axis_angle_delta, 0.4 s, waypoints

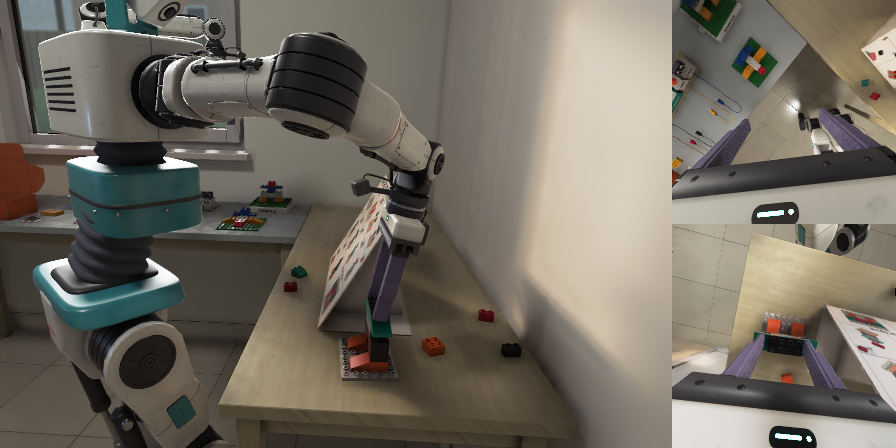R 264 -458 116, -15 14 -98, 69 72 0, 72. L 436 339 396, 0 0 -100, 0 -100 0, 128. Base. Camera -270 -864 445, 69 67 -27, 70 -72 3

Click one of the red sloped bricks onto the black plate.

right position: 1.1 -1.5 4.0; rotation: 0.05 -0.21 0.98 16.9; gripper: 7.2
left position: 0.0 0.0 0.0
base: 0.0 0.0 0.0
